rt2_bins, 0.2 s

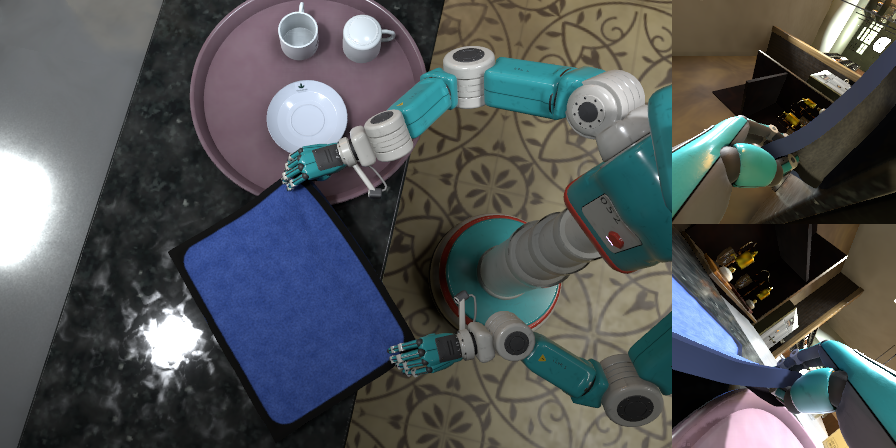R 466 -308 1078, 64 -14 -76, 74 -17 65, 1, tips 10 28 80, 14 39 83, 3 39 83, -8 33 80, -18 35 72. L 467 -13 1064, 76 -28 -59, -56 20 -81, 1, tips 10 -29 81, 14 -41 83, 2 -40 83, -8 -33 80, -19 -34 72. Camera 544 -56 1995, -11 -18 -98, -85 52 0

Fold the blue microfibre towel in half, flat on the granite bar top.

0 123 129 143 129 134 126 255 128 128 128 128 128 128 128 128 128 128 128 128 128 128 128 124 131 147 132 140 128 255 128 128 128 128 128 128 128 128 128 128 128 128 128 128 128
